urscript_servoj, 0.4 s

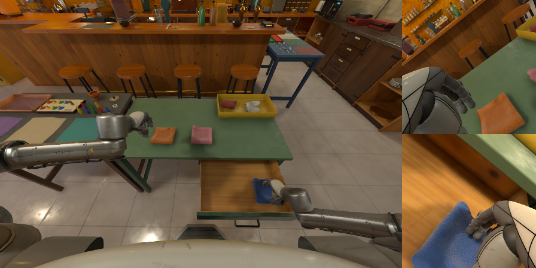R joints 13 71 -83 107 -18 -38 107, 362 -386 706, -12 0 -99, 99 -1 -12, 80, tips 11 3 134, 25 99 136, 7 99 135, -12 99 131. L joints 44 73 -69 137 15 -71 88, 560 253 1033, 18 -1 -98, -98 1 -18, 42, tips 14 -22 134, 25 -79 135, 7 -80 135, -11 -80 131. Torso joints 821. Base. Head 0 50. Camera 131 -1 1515, 64 0 -77, 0 -100 0
servoj([0.2205, 1.2395, -1.4454, 1.8608, -0.3227, -0.6712, 1.8595]) # right
rq_move(59) # right
set_thumb([0.011, 0.003, 0.134]) # right
set_index([0.025, 0.099, 0.136]) # right
set_middle([0.007, 0.099, 0.135]) # right
set_ring([-0.012, 0.099, 0.131]) # right
servoj([0.7654, 1.2744, -1.2031, 2.3960, 0.2666, -1.2307, 1.5440]) # left
rq_move(152) # left
set_thumb([0.014, -0.022, 0.134]) # left
set_index([0.025, -0.079, 0.135]) # left
set_middle([0.007, -0.080, 0.135]) # left
set_ring([-0.011, -0.080, 0.131]) # left
set_torso([0.821])
set_base([0.000, 0.000, 0.0000])
set_head([-0.0016, 0.8715])

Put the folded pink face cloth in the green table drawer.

servoj([0.2514, 1.2509, -1.4732, 1.8818, -0.2559, -0.6751, 1.8238]) # right
rq_move(35) # right
set_thumb([0.010, -0.002, 0.134]) # right
set_index([0.025, 0.104, 0.136]) # right
set_middle([0.007, 0.104, 0.135]) # right
set_ring([-0.012, 0.104, 0.131]) # right
set_index([0.025, -0.080, 0.135]) # left
set_middle([0.007, -0.079, 0.135]) # left
set_base([0.000, 0.000, 0.0001])
